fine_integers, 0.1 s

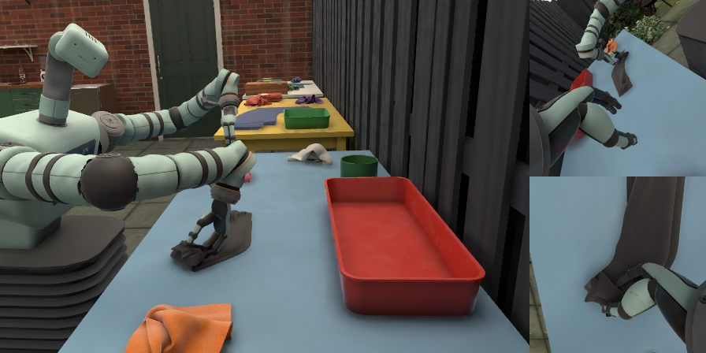R 492 -203 31, -65 -60 -48, 35 32 -88, 20, tips 13 22 104, 18 56 105, 3 53 105. L 511 254 152, 0 0 -100, -21 98 0, 50, tips 13 -8 105, 18 -71 105, 3 -71 105. Base. Camera 700 -1008 425, -6 96 -29, 100 5 -4
49181,-20324,3096,-9615,-21929,13094,1991,1262,2232,10409,1786,5618,10484,338,5348,10461,51075,25416,15218,-3364,31203,18,4977,1262,-823,10470,1768,-7054,10536,344,-7066,10523,0,0,0

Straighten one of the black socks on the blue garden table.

49278,-20253,2932,-9560,-21862,13151,2466,1213,2266,10420,1791,5621,10490,261,6316,10642,51116,25398,15223,-3362,31204,31,4966,1286,-821,10492,1766,-7073,10536,348,-7033,10520,1,-14,-1
